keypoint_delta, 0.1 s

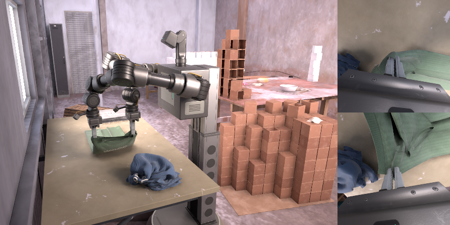R -201 499 1372, 0 100 0, -39 0 92, 7. L -393 510 1306, 1 100 0, -39 0 92, 2. Base. Camera 1467, 0 27 96, 100 0 0

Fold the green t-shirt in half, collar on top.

R500474502502500496498500504 L500475501503500496499500504 B500500500
